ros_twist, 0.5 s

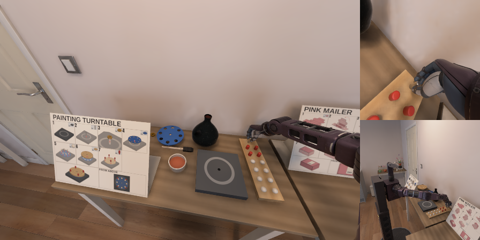R 590 -402 52, 0 0 -100, 100 0 0, 11, tips 13 27 105, 20 49 106, 5 52 105, -8 34 56, -18 33 50. Base. Camera 137 -6 549, 78 -2 -62, -3 -100 0

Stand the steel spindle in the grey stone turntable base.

twist: {linear: {x: -0.001, y: -0.001, z: -0.003}, angular: {x: 0.00, y: 0.00, z: 0.00}}
gripper: {position: 0.000}
thumb: {thumb_x: 0.000, thumb_y: 0.009, thumb_z: -0.001}
index: {index_x: -0.001, index_y: -0.010, index_z: 0.000}
middle: {middle_x: 0.000, middle_y: -0.006, middle_z: -0.001}
ring: {ring_x: 0.000, ring_y: 0.000, ring_z: 0.000}
little: {little_x: 0.000, little_y: 0.000, little_z: 0.000}
cmd_vel: {linear: {x: 0.000, y: 0.000}, angular: {z: 0.000}}
